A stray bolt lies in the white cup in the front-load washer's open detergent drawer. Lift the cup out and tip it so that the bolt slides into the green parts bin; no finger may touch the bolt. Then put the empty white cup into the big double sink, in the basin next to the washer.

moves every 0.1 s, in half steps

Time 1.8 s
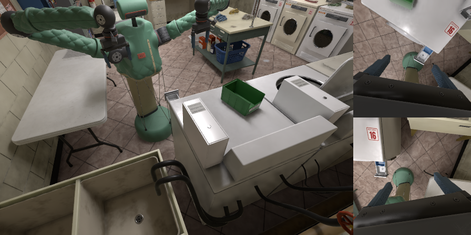C547 R419603449500600500422500437110e295555473 L533611515500600500423500437110e583576629

R499498504500500500460 L499498504
R497502504500500498460 L499498508
R493512505502502498460 L500498514
R483532506505502495463 L500498528
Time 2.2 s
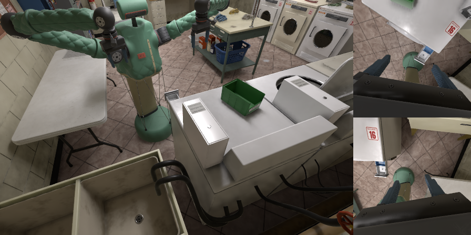C547 R418604449501600501422501437066e294556473 L533611516500600500423500437110e583576630

R471552506507504491500 L498498542
R461570506512506490500 L496496558
R454584507514506486500 L494496572e504514553
R454592507514504486500 L497498578e503516561
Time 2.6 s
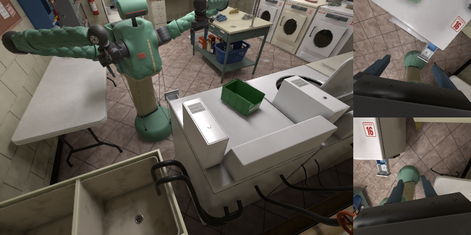C547 R410622450511599510420515441045e282575469 L532611530500600500423500437110e584579640

R454592507514504486500 L497498578e503520561
R462584509514504486500 L498498566
R470574510512502488500e463626491 L499498550
R475568508510500489500e475628492 L500498538
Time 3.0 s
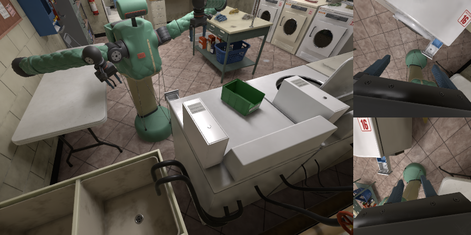C547 R402640451521596519422529445045e269608466 L531611542500600500423500437110e584583653

R478566511510498489500 L502498531
R480568513510496487500 L501500522
R480568513510496487500e495652509 L500498514
R481576517510494485500e492640527 L499498510
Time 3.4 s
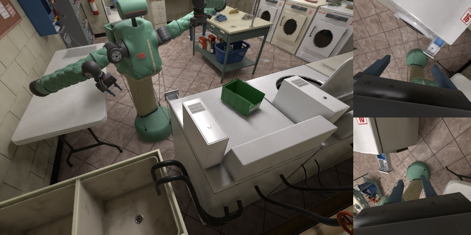C547 R397656453530591527426540446045e267646466 L531611546500600500423500437110e584584657

R483586522512490486500e494640538
R492594529511484483500e504634541
R505596535509480483500e502606541 L502498502
R519588539507476483500e504566529
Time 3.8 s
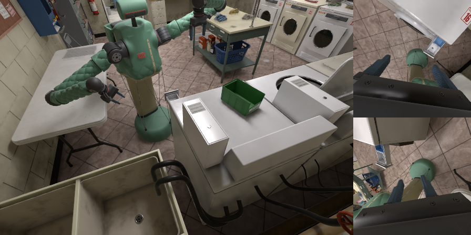C547 R397677459537584539440554441045e266676476 L531611546500600500423500437110e584584657

R530586545504470484500e516556514
R543574549498468488500e530538490
R553560550495468491500e535514467
R554546546492470497500e542498450
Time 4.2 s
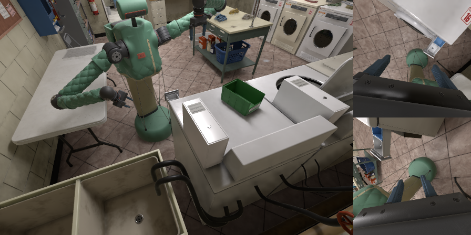C547 R407693470534582547460557428045e271685475 L531611546500600500423500437110e584584657

R549530539492474499500e546494446
R545522535492478499500e552504451
R545520535492478501500e567530453
R549516536490478503500
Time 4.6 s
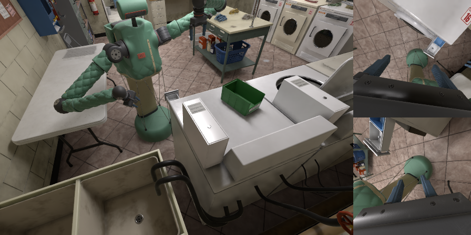C547 R417699477525585547474552419045e282687465 L531611546500600500423500437110e584584657

R555514538487476504500
R561514541487474506500
R565514542485474508500
R570512547484474512500
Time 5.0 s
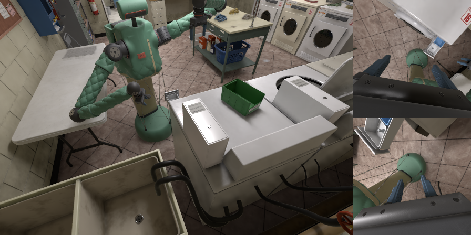C547 R431702485511590541488542410045e306702456 L532611546500600500423500437110e584584657

R574510549482472514500
R572508547482472514500
R565506542484476514500
R557504537484480514500e623482459
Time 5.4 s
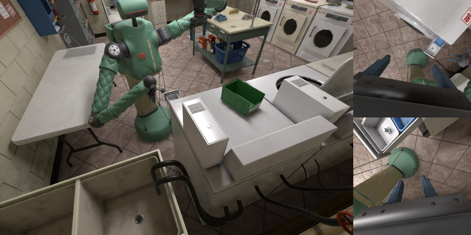C547 R445705494496595531501531405045e340710448 L532611546500600500423500437110e584584657

R553502536484482516500e609442443
R552500534484482516500e609426443
R554500534486482516500e614424452
R556500534486482516500e621420459
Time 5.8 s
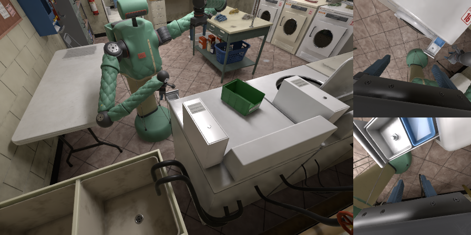C547 R459706502478596516513519403045e365696436 L532611547500600500423500437110e584584657

R555500536485482518500e624414466
R555500536483482520500e633406475 L496496501
R559498539481482521500e645396487
R559496541480482523500e649396502
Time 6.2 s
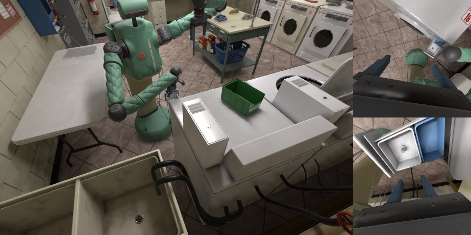C547 R472706511461592498524508403045e395675431 L532611547500600500423500437110e584584657

R559496539482484524500e647394515
R554496534483486522500e632402525
R544494529485488518500e609418530
R531496523490490513500e581442528
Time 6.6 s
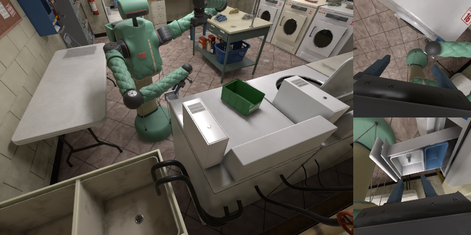C547 R484706517448583482533501406045e424653436 L532611547500600500423500437110e584584657

R516498513495494507500e546472519
R505496505e523490511
Re506496503 L494496499
hold
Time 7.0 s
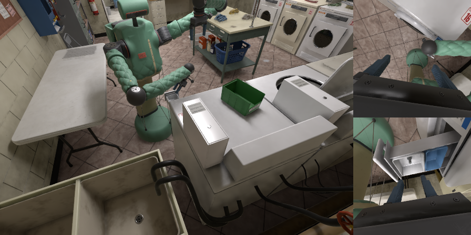C547 R485706518446582480535500406045e429648438 L532611547500600500423500437110e584584657

R498498502
hold
hold
R496496501
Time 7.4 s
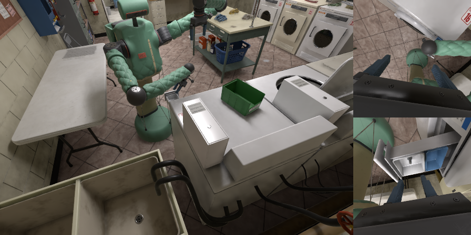C547 R485706519446582480535500406045e430648438 L532611547500600500423500437110e584584657

L494494499
R496496501
L494496501
hold
hold
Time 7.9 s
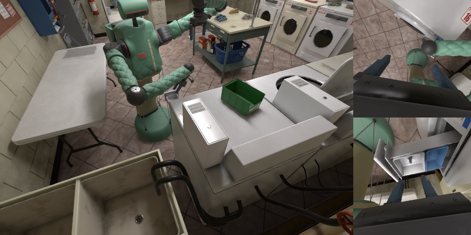C547 R485706519446582480535500406045e430648438 L531610547500600500423500437110e584583657

R498504500e507496505
R496516499e508484503
R494532499e510476503
R494544499e513478506
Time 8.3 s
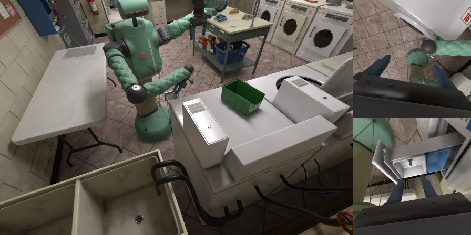C547 R485710519446582480535500406045e431645438 L531610547500600500423500437110e584583657

R494546499e517476509
R494546499500498500500e519472509
R496538499e523466511
R498530500e524464514
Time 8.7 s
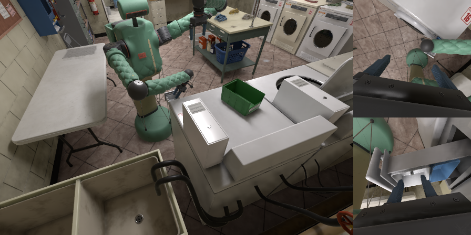C547 R484720518446582480536500407045e434638440 L531610547500600500423500437110e584584657

R500520500e519468509
R498510500500500498527e513478508
R496504499e507492505
hold
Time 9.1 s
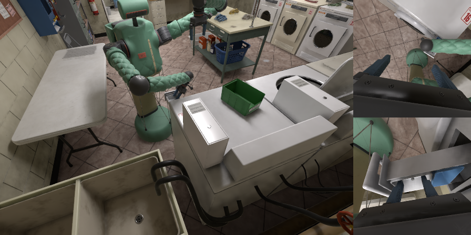C547 R484723518446582480536500407058e437632441 L531610547500600500423500437110e584583657

hold
R498496502
hold
hold
R498490502
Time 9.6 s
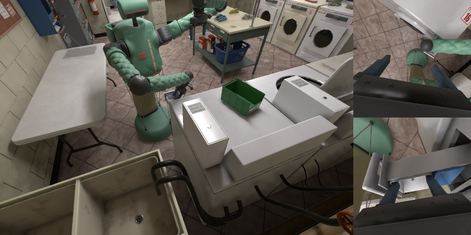C547 R484723518446582480536500407070e437632441 L531610547500600500423500437110e584583657

R498482502
R498470502
R498460500
R498448500
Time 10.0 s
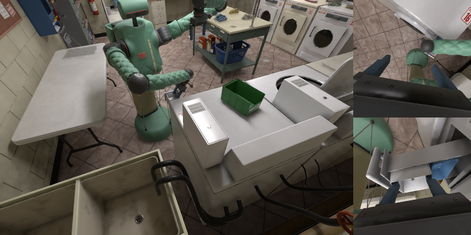C547 R484717518447582480536500407070e436629441 L531610547500600500423500437110e584583657

R500436500500502500500
R505426497500504500500e492460499
R515420494500506498500e499426508
R536420489501514496500e506410517
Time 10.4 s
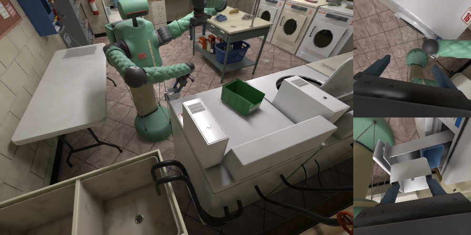C547 R487701517447583482532500405070e434617441 L531610547500600500423500437110e584584657

R555420482501522494500e500432512
R569426474501528492500e495464505
R575432469501532492500e499482504
R580438467501532490500e503488505
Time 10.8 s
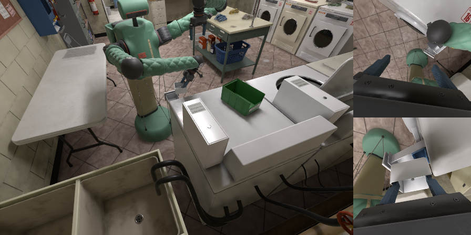C547 R503686511449586494510500401070e433605442 L531610547500600500423500437110e584583657

R582440467501532490500e511488510 L496496499
R586440468500534488500e514488512
R588442468498536488500e520490515
R588446466498536488500e524490518
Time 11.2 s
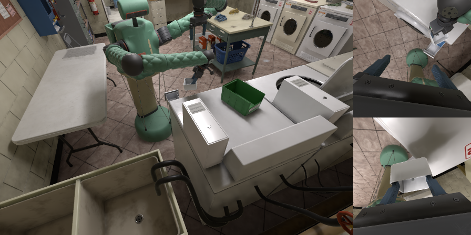C547 R520675505455589506487500401070e435601444 L531610547500600500423500437110e584583657

R586450464498534488500e527492520
R588448464496536487500e531492523
R588450466494536485500e535492525
R590450465492536485500e540492530
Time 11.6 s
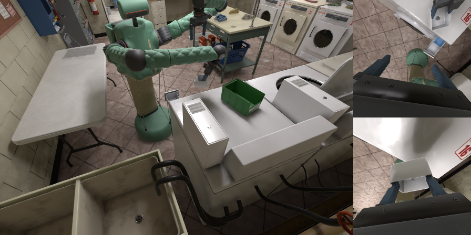C547 R540664497466593514461500408070e439597449 L531610547500600500423500437110e584583657

R590452467492534487500e545494535
R591454469492534485500e549492539
R591458469490534484500
R594460467488534484500
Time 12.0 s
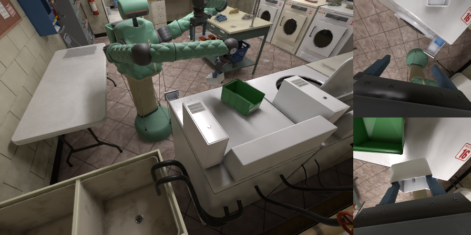C547 R561654490480597515438500421070e447593456 L531610547500600500423500437110e584583657

R595464471486532484500
R597468472484530486500
R603472473480528483500
R602480477478524483500
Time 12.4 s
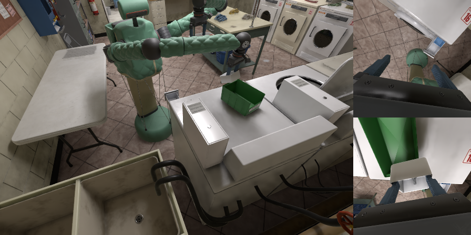C547 R586647482495600506421500439070e459591468 L531610547500600500423500437110e584583657

R596486482478518485500
R570494488484512487500
R541498494489506490500
R517498494493502495500
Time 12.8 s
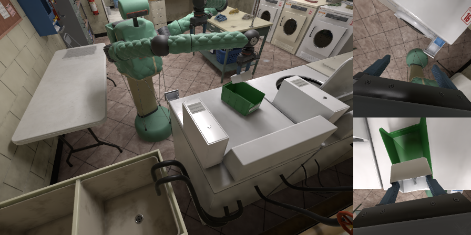C547 R600647480503600496416500446070e470593480 L532610547500600500423500437110e584583656

hold
hold
hold
R498496500495500495500
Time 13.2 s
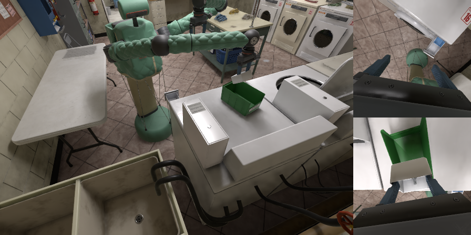C547 R600647480503600494416500446070e471593481 L531610547500600500423500437110e584583656

R500494498489500492500
R501492492482500487500
R502492488474500482500
R502492488471500480500
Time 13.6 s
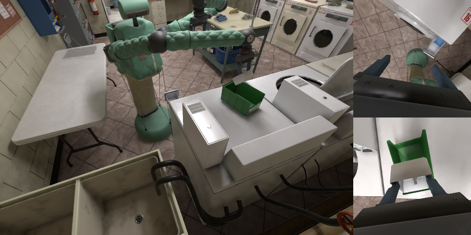C547 R602646478514597478416500446070e467587479 L531610547500600500423500437110e584583656

R504492488469500479500
R503496490469500479500
R503500490469500479500
R503502490467500479500
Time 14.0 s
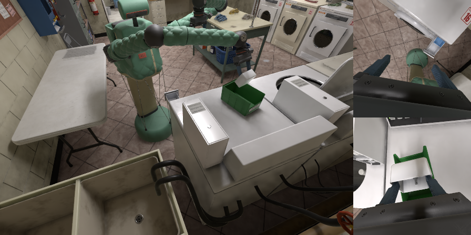C547 R603646475528586456416500446070e463579479 L531610547500600500423500437110e584583656

R501502492469500479500
R501506494469500479500
R501508492469500479500
R501510494469500479500
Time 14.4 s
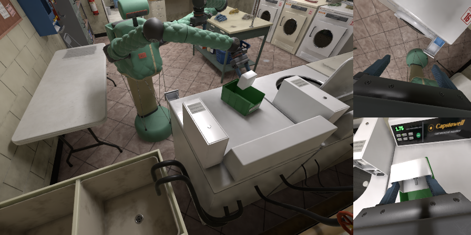C547 R604648473540567438416500446070e462573483 L531610547500600500423500437110e584583656

R499512496468500481500e522518515
R496512501470500482500e522534501
R493512505472500482500e520544491
R491510509474500482500e520546491
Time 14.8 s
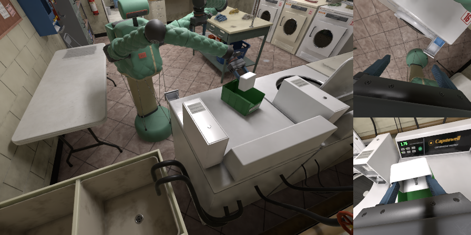C547 R604652474548546425416500446070e464575483 L531610547500600500423500437110e584583656

R488506512476500484500e522534503
R488502514474500484500e524524516
R488500514474500484500e525532510
R488502514476500484500e524546500
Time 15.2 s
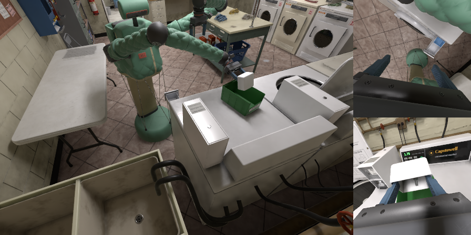C547 R603653476552528419416500446070e466578484 L531610547500600500423500437110e584583656

R488502512476500482500e524542503
R488502510476500484500
R490500511478500487500
R490498511483500489500
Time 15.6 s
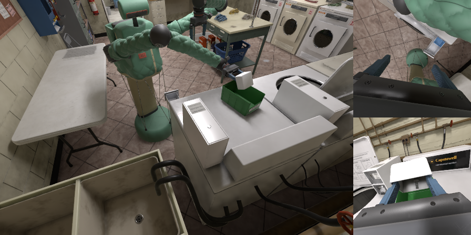C547 R601654479554508416416500445070e470582486 L531610547500600500423500437110e584583656

R493498507489500492500
hold
hold
hold
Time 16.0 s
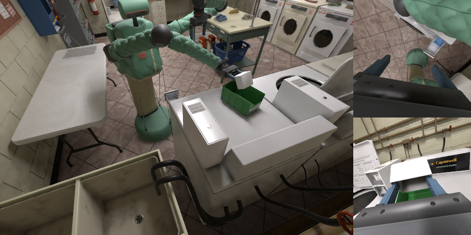C547 R601654480555502416416500445070e471582488 L531610547500600500423500437110e584583656

hold
hold
R494496499
hold
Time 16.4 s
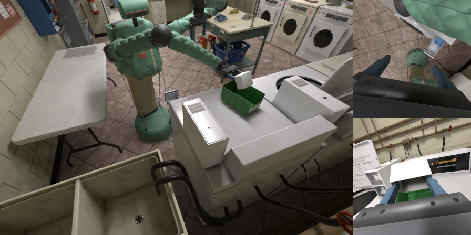C547 R600654479555502416416500445070e471582488 L531610547500600500423500437110e584583656

hold
hold
R486492496
R473488490504502501500
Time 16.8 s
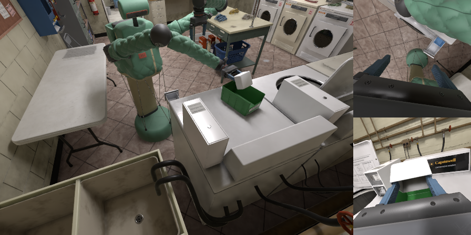C547 R599654479554503416416500446070e470581487 L531610547500600500423500437110e584583656

R453484479508504503500
R432480468511504508500
R415478461513502508500
R401480459515504508500
